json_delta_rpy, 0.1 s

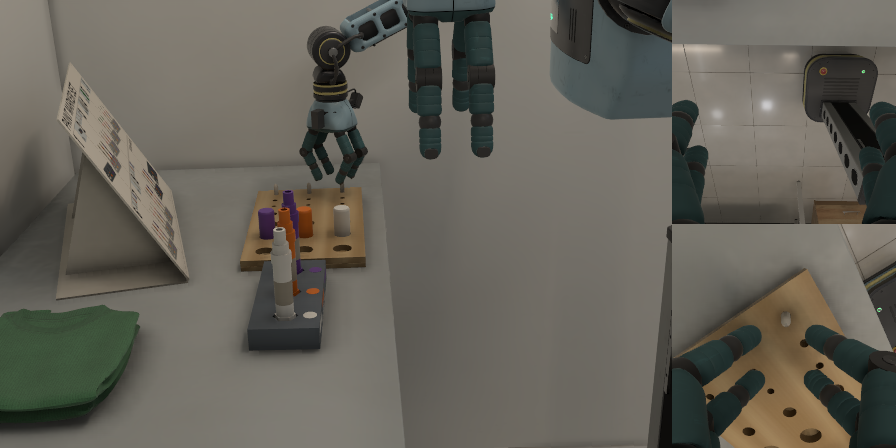R 408 -474 62, 0 0 -100, -84 54 0, 29, tips 19 -23 131, 19 22 131, -19 23 131, -19 -23 131. L 292 360 377, 0 0 -100, 0 -100 0, 112, tips 19 66 131, 19 -66 131, -19 -66 131, -19 66 131. Base. Camera 362 1048 560, 3 -93 -37, -100 -2 -4

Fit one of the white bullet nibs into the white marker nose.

{"right": {"position": {"x": -1.0, "y": 0.1, "z": -6.6}, "rotation": {"roll": 0.2, "pitch": -0.2, "yaw": 0.0}, "grip": 0.17}}
